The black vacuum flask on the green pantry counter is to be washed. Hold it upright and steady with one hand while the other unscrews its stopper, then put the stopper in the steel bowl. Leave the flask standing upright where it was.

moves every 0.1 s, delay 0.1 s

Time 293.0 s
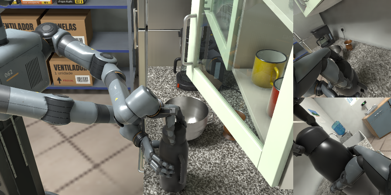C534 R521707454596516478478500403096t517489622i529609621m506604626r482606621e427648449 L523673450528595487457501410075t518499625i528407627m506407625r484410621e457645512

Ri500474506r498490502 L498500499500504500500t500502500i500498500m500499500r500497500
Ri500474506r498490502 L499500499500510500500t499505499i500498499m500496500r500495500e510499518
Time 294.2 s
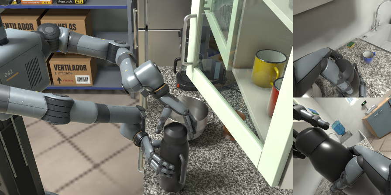C534 R522707454596517478478500403096t517489622i529609621m506604626r482606621e427648449 L521674450489595472407500536096t517511623i529397624m506396624r482396621e467649555

Ri501474505r498490502 L502499499499546501500
Ri501474505r498490502 L502499499499545500500
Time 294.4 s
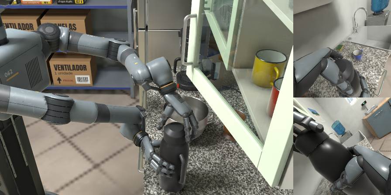C534 R522707454596517478478500403096t517489622i529608621m506604626r482606621e427648449 L521674451478595479430500572096t517511623i529397624m506396624r482396621e468647554

Ri501475505r498490502 L501498498499536500500
Ri501475505r498490503 L500498498499524500500
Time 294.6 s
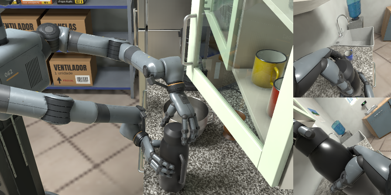C534 R522707454596517478478500403096t517489622i529608621m506604626r482606621e427648449 L521674451474595483446500584096t517511623i529397624m506396624r482396621e468645550

Ri501475505r498490503 L500499499500513500500
Ri501475506r498490503
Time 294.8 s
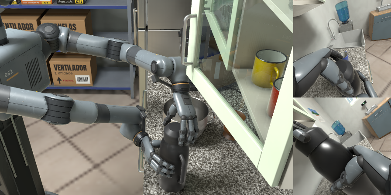C534 R522707454596517478478500403096t517489622i529608621m506604626r482606621e427648449 L521674450473595486455501589096t517511623i529397624m506396624r482396621e468644547

Ri501475506r498490502
Ri501475506r498490502
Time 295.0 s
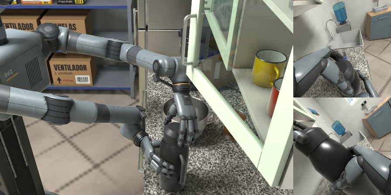C534 R522707454596517478478500403096t517489622i529609621m506604626r482606621e427648449 L521673451473595486456500590096t517511623i529397624m506396624r482396621e468644547

Ri501474505r498490502 Lt500497501i500503501m500503500r500502500
Ri501474505r498490502 Lt500494501i499507501m500506500r500505500
Rt498531502i501475505r497490502 Lt500494501
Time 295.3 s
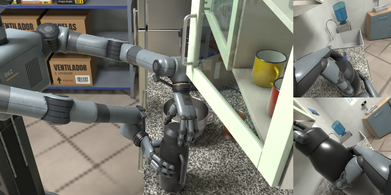C534 R522707454596517478478500403096t517489622i529608621m506604626r482606621e427648449 L521673451473595486456500590092t517508623i528400625m506398624r482398621e468644547

Ri502475505r497490502 Lt500495500i500505500m500506500r500505500
Ri502475505r497490502 Lt500496500i500503500m500506501r500505500
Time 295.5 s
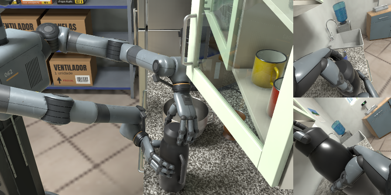C534 R522707454596517478478500403096t517489622i529608621m506604626r482606621e427648449 L521673451473595486455500590085t517504624i528404625m506402624r483401621e468644547

Ri502475505r497490503 Lt500496500i500504500m500506501r500505500
Ri502475506r497489503 Lt500495500i500504500m500505500r500505500
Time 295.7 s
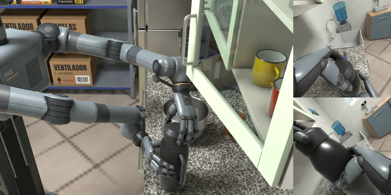C534 R522707454596517478478500403096t517489622i529608621m506604626r482606621e427648449 L521673451473595486455500590079t517502624i528406625m506406625r483405621e468644547

Ri502475506r497489503 Lt500495500i500504500m500505500r500505500
Ri502475506r497489502 Lt499500500i500504500m500499500r500505500
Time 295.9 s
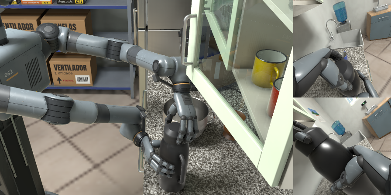C534 R522707454596517478478500403096t517489622i529609621m506604626r482606621e427648449 L521674451473595486455500590075t517500624i528409625m506407625r483408621e468644547

Ri502474505r497490502 Lt500501500i500504500m500499500r500505500
Ri502474505r497490502 Li500504500r500505500
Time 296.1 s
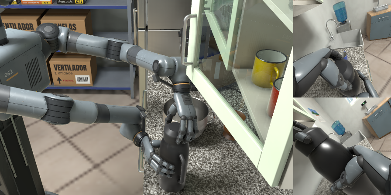C534 R522707454596517478478500403096t517489622i529608621m506604626r482606621e427648449 L521674451473595486455500590076t517501624i527411625m506406625r484411621e468644547

Ri502475505r497490502 L500500500500496500500t500486501i500505500m500504500r500503500
Ri502475505r497489503 L500500500500490500500t501469499i499514500m500509499
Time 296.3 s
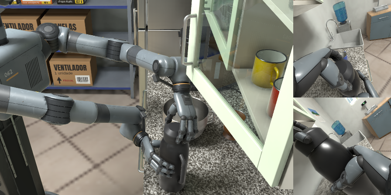C534 R522707454596517478478500403096t517489622i529608621m506604626r482606621e427648449 L521674450473595486454500589074t517500624i527411625m506407625r484413621e468645548

Ri502475505r497489503 L500500500500480500500t503453493i498523498m500514499
Ri502475505r497489503 L500500500500469500500t504454493i498525498
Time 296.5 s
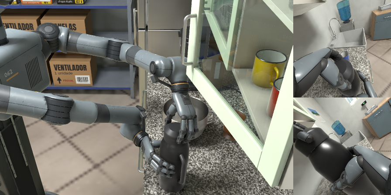C534 R522707454596517478478500403096t517489622i529608621m506604626r482607621e427648449 L521673450475595482442500581071t516497624i527411625m506407625r484413621e468646551

Ri502475505r497489502 L500500500500463500500t505454491i498526497m500516498r500507500
Ri502476505r497489502 L500500500500461499500t505455492
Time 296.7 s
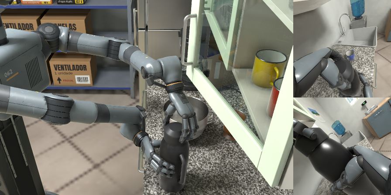C534 R522707454596517478478500402096t516489622i529608621m506604626r482606621e427648449 L521673450482595475418500557070t515496624i527411625m506407625r484414621e468647555

Ri502476505r497489502 L500500500500460499500
Rt499531502i502476505r497489503 L500500499499459500500
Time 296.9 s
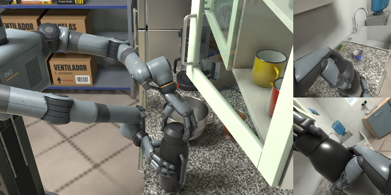C534 R522707454596517478478500402096t516489622i529608621m506604626r482607621e427648449 L521673450489595472408500538070t516496624i527411625m506407625r484414621e467648555

Ri502476505r497489503 L500500499499459500500e500502483
Ri502475505r497489503 L500500499500459499500
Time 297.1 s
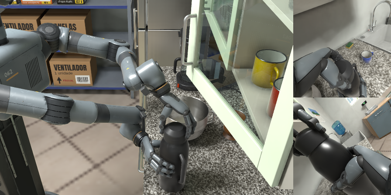C534 R521707454596517478478500402096t516489622i529608621m506604626r482607621e427648449 L522673450500595469400500501070t516497624i527412625m506407625r484414621e467649552

Ri502475505m500472499r497489502 L500499499500460499500
Ri502476505r496489502 L500499499500460500500
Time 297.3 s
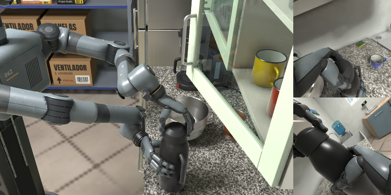C534 R522707454596517478478500402096t516489622i529608621m506604626r482607621e427648449 L522673450507595470402500479070t516497624i527412625m506407625r484414621e467649545

Ri502476505r496489502 L500499499500460500500e495495457
Rt500531502i502476505r496489503 L499499499501460500500t506455491
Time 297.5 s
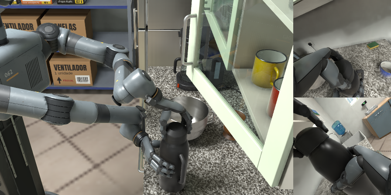C534 R522707454596517478478500403096t516489622i529608621m506604626r482607621e427648449 L522673450515595473413500451070t516497624i527412625m506407625r484414621e466648536

Ri502476505r496489503 L499498499501460499500
Ri502476505r496489503 L499498499500462499500
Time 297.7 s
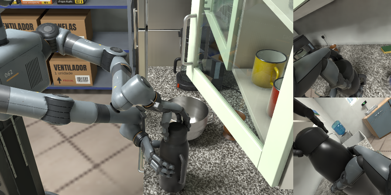C534 R522707454596517478478500403096t516489622i529608621m506604626r482607621e427648449 L523673450522595479431500428070t517497624i527411625m506407625r484414621e463647526

Ri502475506r496489502 L499498500500471500500e486486464
Ri502475506r496489502 L499498500500481500500e491483477
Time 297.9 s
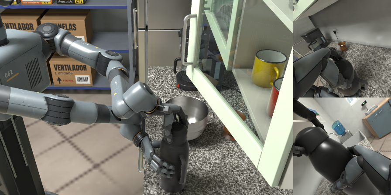C534 R522707453596517478478500403096t517489622i529608621m506604626r482607621e427648449 L523674450527595485449501414070t517497624i527411625m506407625r484415621e460644517

Ri503475506m500473499r496489502 L499498501500490500500
Ri503475505r496489503
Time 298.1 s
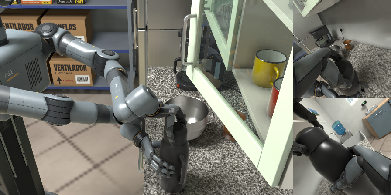C534 R522707453596517478478500403096t517489622i529609621m506604626r482606621e427648449 L523674450528595488457501410070t517497624i527411625m506407625r484415621e458642514

Ri503475505r496489503
Ri503475505r496489503
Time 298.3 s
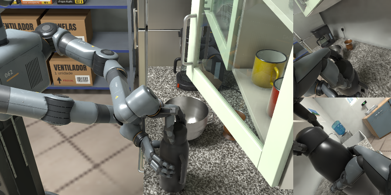C534 R522707454596517478478500403096t517489622i529608621m506604626r482607622e427648449 L523674451528595488457501410070t517497624i527411625m506407625r484415621e458642514

Ri503475505r496489502 L499499500
Ri503475506r496489502
Ri503476506r496489502
Ri503475505r496489503
Ri503475505r496489503
Ri503475505r496489503
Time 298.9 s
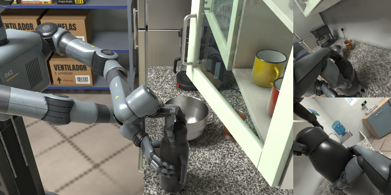C534 R522707454596517478478500403096t517489622i529608621m506604626r482606621e427648449 L523674451528595488457501410071t517497624i527411625m506407625r484415621e458642514

Ri503475505r496489502
Ri503475506r496489502
Ri503476506r495489502
Ri503475505r495489502 Lt502474499i499515500m500509500r500503500
Ri503475505r495489503 L499498500t500498500i500501500m500501500r500501500
Ri503475505r495489503 Lt500501500i500499500m500499500r500499500
Ri503475505r495489503 Lt500501500i500498500m500498500r500498500
Ri503475506r495489502 L499498500499502500500t500501500i500498500m500498500r500497500
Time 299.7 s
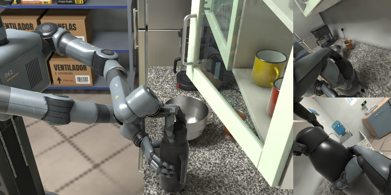C534 R522707454596517478478500403096t517489622i529608621m506604626r482606622e427648449 L523673451528595488457501410075t517499624i528410625m506406625r484414621e458642514

Ri503475506r495489502 L499499500499507500500t500501500i500498500m500497500r500497500
Ri503475506r495489502 L500500501500516500500t500507500i501492500m500493500r499489500
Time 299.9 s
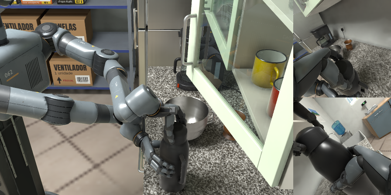C534 R522707454596517478478500403096t517489622i529609621m506604626r482606621e427648449 L523673450527595486454500411077t517500624i528408625m506405625r484412621e460642516

Ri503475505r495489502 L501501501500528500500t500511499i501491500m500488500r499485500
Ri503475505r495489503 L501501501500537500500m500492500r499489500
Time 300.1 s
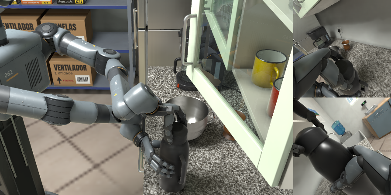C534 R522707454596517478478500403096t517489622i529609621m506604626r482606621e427648449 L522673450525595483442501419085t517504624i528403625m506401625r483406621e463644524

Ri503475505r495489503 L501501501500543501500i500495500m500497500r499493500e515504552
Ri503475505r495489503 L501500500500545501500
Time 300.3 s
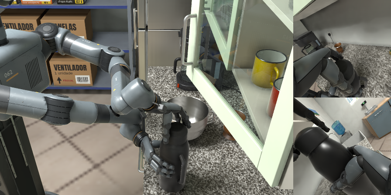C534 R522707454596517478478500403096t517489622i529608621m506604626r482606621e427648449 L522673450519595476421501439096t517510623i529399625m506394625r483398621e466646534

Ri504475505r495489502 L501500500499546501500
Ri504475505r495489502 L501500500499547501500
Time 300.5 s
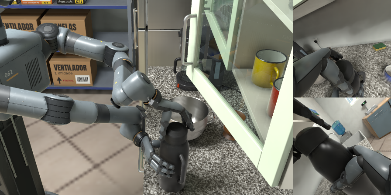C534 R522707454596517478478500403096t517489622i529608621m506604626r482606621e427648449 L522673450507595470403500478096t517511623i529398625m506395625r482396621e468646545

Ri504475505r495489502 L501500500499547501500e501497537
Rt498531502i504475506r495489503 L501500499499546501500
